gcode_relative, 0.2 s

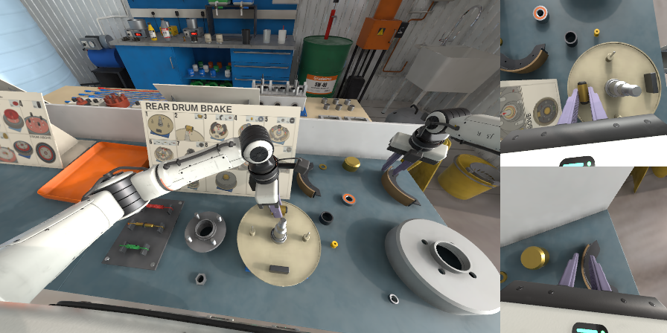R 641 -487 53, 24 -14 -96, -48 -88 0, 26. L 409 -47 73, 0 -28 -96, -100 0 0, 23. Base. Head 6 47. Camera 149 9 534, 68 7 -73, 11 -99 0

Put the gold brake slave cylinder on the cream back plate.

T1 G91 G1 X0.3 Y0.3 Z-9.7
T2 G91 G1 X0.0 Y0.0 Z0.0 A0.0 B0.0 C0.0 S0.0
